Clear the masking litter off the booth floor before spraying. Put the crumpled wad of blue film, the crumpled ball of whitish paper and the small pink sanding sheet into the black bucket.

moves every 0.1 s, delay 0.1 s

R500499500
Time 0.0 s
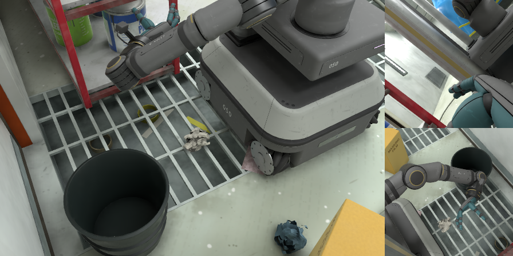C550 R476632457476486596597506525081t513490603i518589604m503590605e529601416

Rt500499500i500502500
Rt500493497i500508496m500505498
Rt499487493i500515491m500512493
Rt500483489i500518488m500516490
Rt499486489i500515489m500515489
Ri500511491m500510492
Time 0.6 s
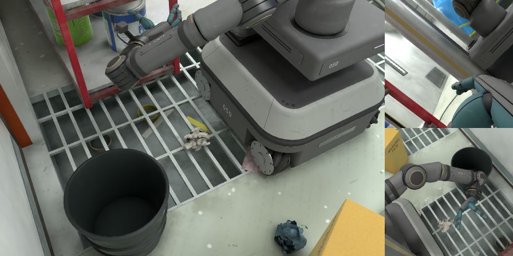C550 R476632457476487596597506525081t512477597i518600599m503600599e529601416

Rt499496496i500508492
Rt501498498i500506494m500502498
Ri500504495
Ri500503496
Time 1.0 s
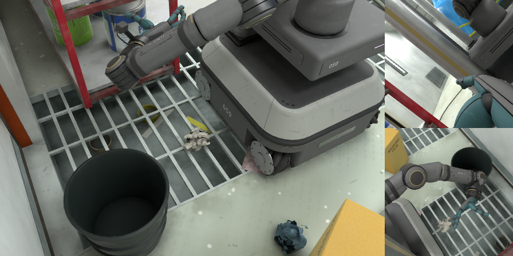C550 R476632457476487596597506525081t512469589i517610592m503610591e529601416

R501503496498498502500t499505505i500495502m500495504
R500510486494494507500i501495502
R500521473488489514500t499504503
R499532459481484521500
R501542450475482527500t501500500
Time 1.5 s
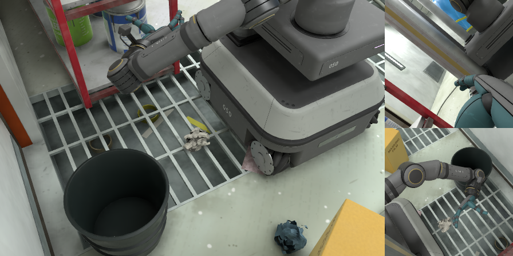C550 R476634455473489596595511528081t511473594i518605596m503606595e531600414

R504548445470484530500
R508552443467489531500t501500500
R513552443465494530500
R517551442465499528500
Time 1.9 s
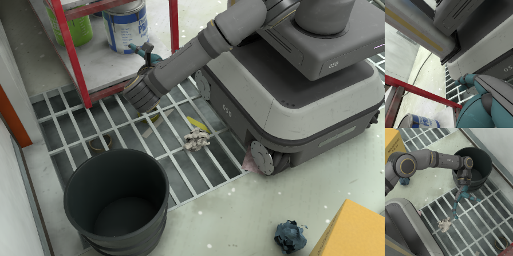C550 R476648439456504590580548537081t512474594i518605594m503605595e538594406

R521548442465504526500
R525545442465508523500
R528542442465511521500
R532540442466513519500
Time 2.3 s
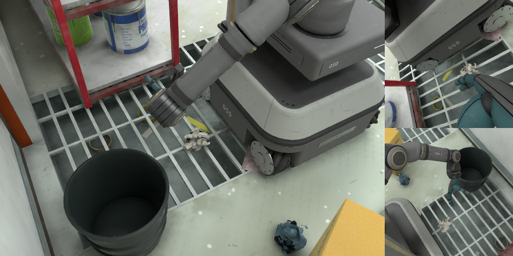C550 R483668417451526583555583506081t513474594i518605594m503605595e545588401

R535537442466516517500
R539535442467519514500e521489491
R542532443467521511500
R544530445468523509500
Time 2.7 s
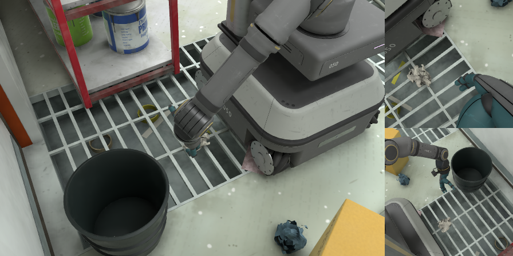C550 R495682397457548576535587464081t513474594i518605594m503605595e552583398

R547528447468526508500
R550526449468528506500
R554524451468531504500
R556522455469533501500
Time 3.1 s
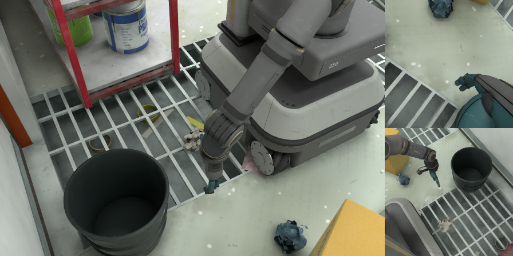C550 R511693378472571564511569428081t513474594i518605594m503605595e558580396

R559520459469535499500
R560519464470538497500
R561517472470540496500
R560515480471542494500
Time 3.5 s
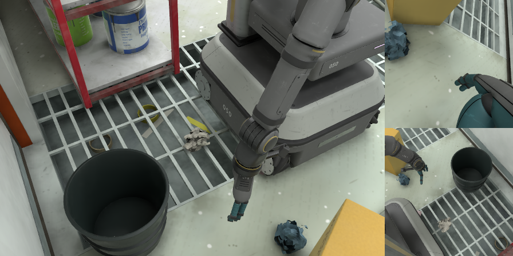C550 R531701363494591542477540411081t513474594i518605594m503605595e561578395

R558511489472543493500
R555506497472543493500
R551501505472543493500
R545498512473541493500e479530506
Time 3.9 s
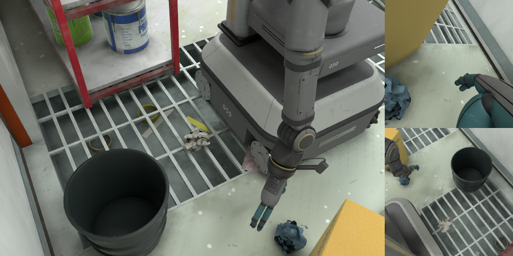C550 R552705358514599509437516424081t513474594i518605594m503605595e551581399

R536496516477535494500e486528503
R526496515482526495500
R515498510490515497500
R507500505495507499500
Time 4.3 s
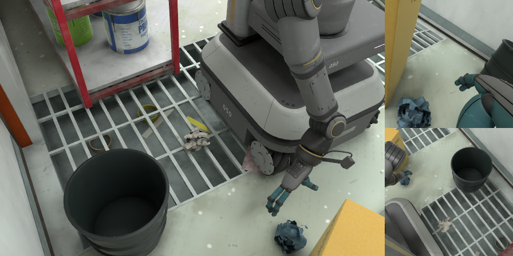C550 R565704361517595475411504454081t513474594i518605594m503605595e545590401

hold
R500500500
hold
R499501499
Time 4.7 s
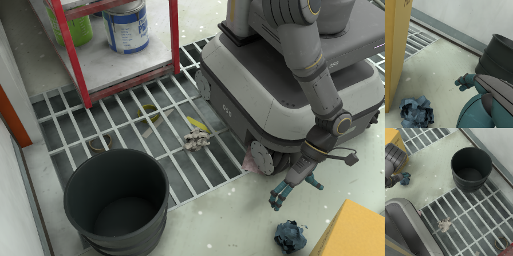C550 R567704362517594470408503460081t513474594i518605594m503605595e545592400

R497510495498500499500
R494523490495500498500
R492536484493500497500
R493544480493500497500
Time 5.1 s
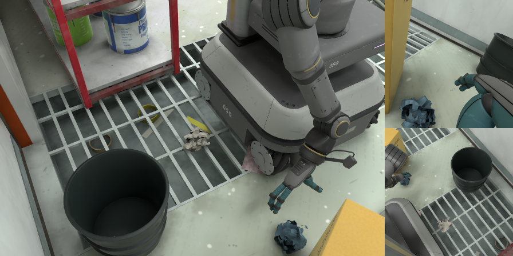C550 R566705361517593469408503460081t513474594i518605594m503605595e545595400

R498545479494500497500e507546500
R503543481e512544499
R506537484e514538499
R506530487t500502501i499498501m500498501e516530498
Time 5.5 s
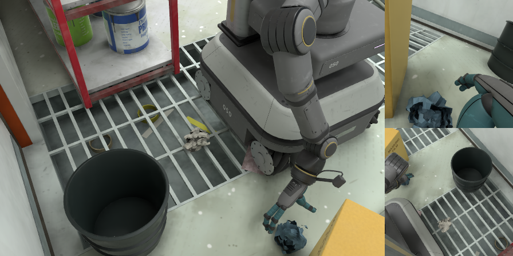C550 R564719354520590462409504460081t513474594i518605594m503605595e547609400

R504519491t500505504i499494504m500495504e510520500
Ri500495504
Rt500503502i500495503m500495503
R500500500i500495504m500495504
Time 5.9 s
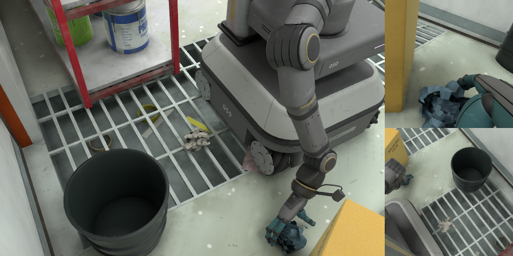C550 R566729350521590461409504460081t513477596i518602596m503602598e551617400

Rt500502500i500495503m500495503
Rt500502501i500494503m500495503
R500500500t500504502i500492504m500494503
Rt500503502i500495503m500495503
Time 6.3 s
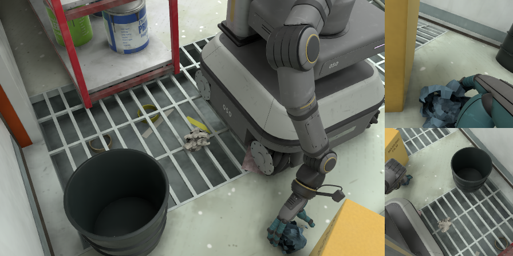C550 R566729350521590461409504460081t513480597i518596601m503596602e551617400

Rt500503502i500495502m500495502
Rt500503502i500495502m500495501
Rt500504502m500495500
Rt500505503m500495501
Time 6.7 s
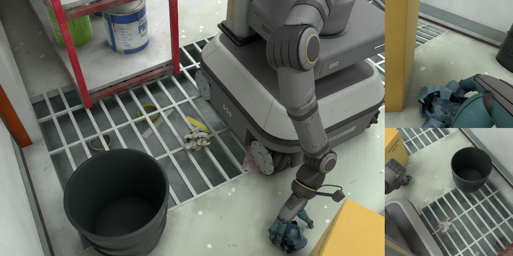C550 R566729350521590461409504460081t513484600i518588604m503589605e551617400

Rt500505502i500495500m500494500
Rt500505502i500496500m500494500
Rt501500500i500496500m500501500
Rt500499500i500495500m500501500
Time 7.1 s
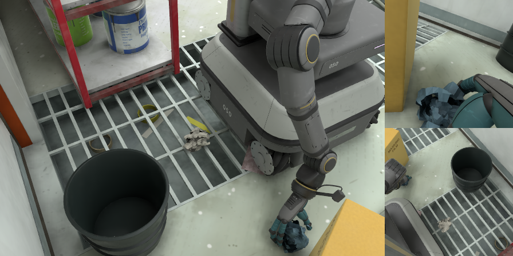C550 R566729350521590461409504460081t513489603i517583605m503584605e551617400

Rt500507502i500499500m500498500
Rt500514503i500497500m500496500
Rt500517503i500494501m500495500
Ri500492501m500494500
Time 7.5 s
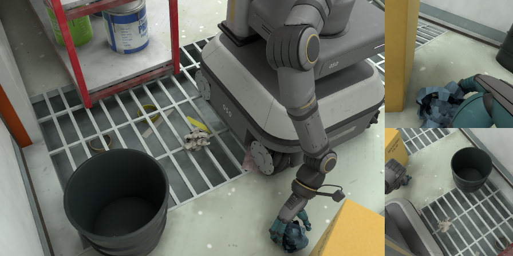C550 R566729350521590461409504460077t513494604i518582605m503584605e551617400

Rt499509502i500491502
hold
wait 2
R499495501
R497489501
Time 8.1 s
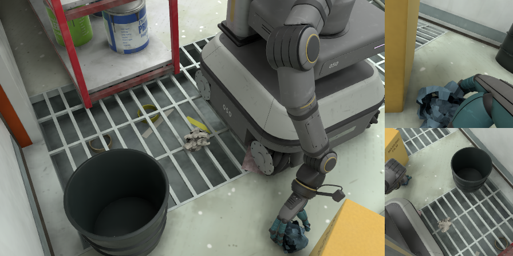C550 R566729350520590461409503460076t512495605i518582606m503584605e551617400

R495480503
R493473504
R489463505500500501500t501505500i499493500
R484454505500500504500
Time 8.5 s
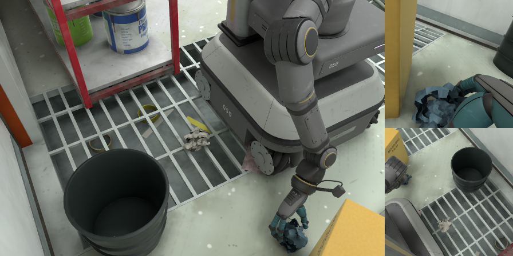C550 R565724351521590461408503460065t512501606i518578606m503579605e549612399

R474447504500500509500
R466444503500501515500t500505500i500494500m500498500e490452506
R456443501500501519500t500506500
R451444501499501522500i500494500m500498500
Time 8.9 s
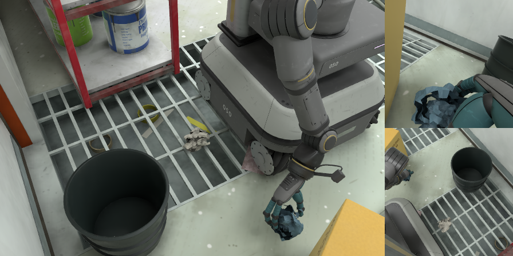C550 R557707352513591461409496460064t513500605i517576606m503578605e545597400

R445446500499501521500t500507500i500493500m500498500
R442448500499501520500
R439452499500501517500t501508500i500493500m500498500
R437456499500501514500e494467519
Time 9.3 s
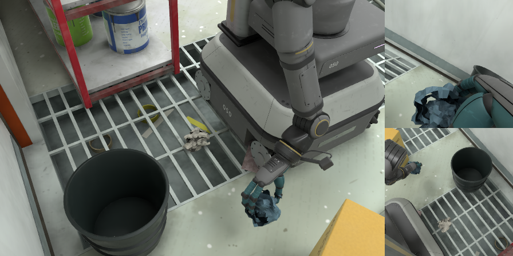C550 R542691352493591459411476461063t512500605i518576606m504576605e544582404

R434460500501501511500e492471522
R431464501502502509500t501510500i500491500m500498500e491475523
R429468503503502507500
R428471504504502505500
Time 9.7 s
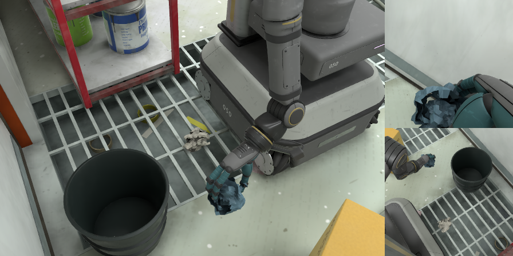C550 R517675352477589460416462462062t512500604i518576606m504575605e542571410

R426475506507502503500
R424479507509503501500
R423483508512503498500
R423487510513504496500
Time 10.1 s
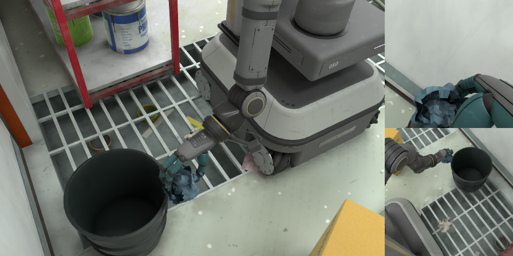C550 R495667353473590466417460461062t512500604i518575605m504575605e539566416

R425497511515504493500
R429509512516504492500
R443526509514502490500
R460540504511501490500
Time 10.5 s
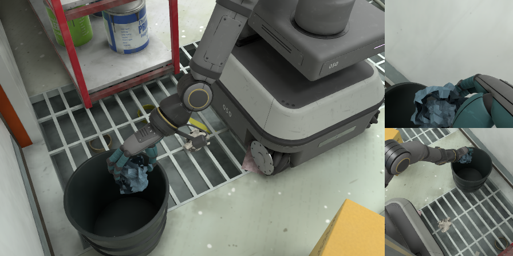C550 R466665358478596484413473460062t513500604i518575605m504575605e538571414

R479551499507500491500
R491556497506500492500
R498557497504500493500
R500555498503500494500
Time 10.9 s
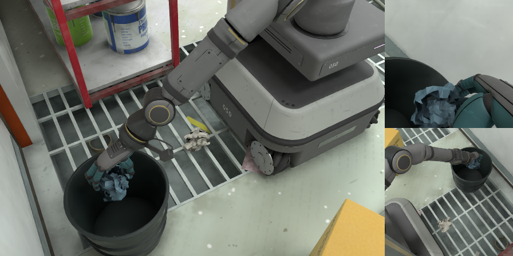C550 R456680359489599494410488458062t513500604i518575605m504575605e541592404

R501548499502500496500
R502540500t501507501i499494500m500499500
R502526500t500502500i500498500
R501514500t500499500i500501500m500501500
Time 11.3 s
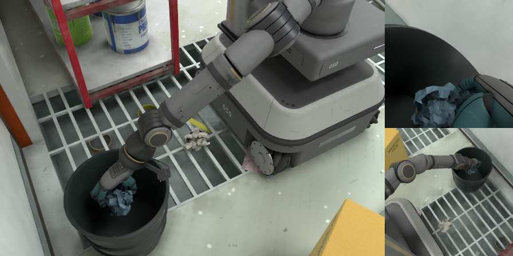C550 R456697359495600498410495457062t513500604i518575605m504575605e540612406

Rt500499500i500501500m500502500
Rt500498500i500502500m500503500
Rt500498500i500502500m500503500
Rt500495500i500506500m500507500
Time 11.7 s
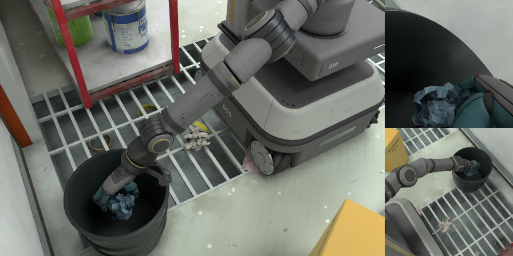C550 R456700359495600498410495457066t512498604i518577605m504576605e540616407

Rt500492499i500507500m500511500
Rt500488496i500514496m500515497
Rt499487494i500515493m500516494
Rt500490495m500511495
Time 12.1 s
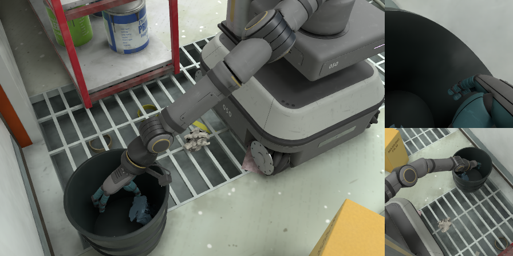C550 R456700359495600498410495458081t512490603i518587605m503588605e540616407

hold
Rt501498499
hold
hold
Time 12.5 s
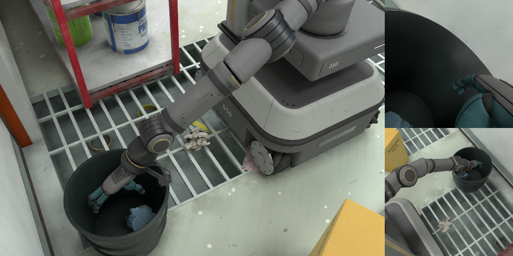C550 R456700359495600498410495458081t513480598i518598599m503599600e540616407

R500486500500500501500
R499471501499500502500
R500451500498500504500
R502440503497501505500
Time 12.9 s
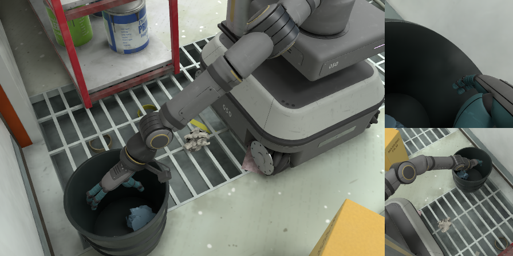C550 R456697359494600497410494458081t513480598i518598599m503599600e540611406

R509441512496504506500
R516446521494507507500
R525459531492511508500t500498499i500502499m500502499
R535472541488514510500
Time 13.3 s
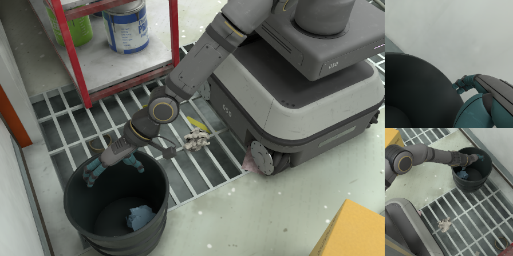C550 R458677363486599492408484463081t513480598i518598598m503599600e539586407

R544487550485518511500
R549499557483521511500
R550509559484524509500
R547518560485527505500
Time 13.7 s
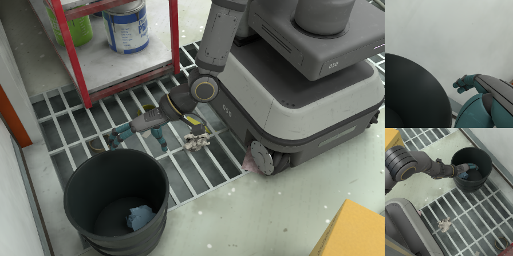C550 R472672379471594481406468487081t513478597i518600598m503601599e533568422

R545525559487530501500
R544530558488532497500
R544533557489535494500e488520502
R543535554491536490500e486522506
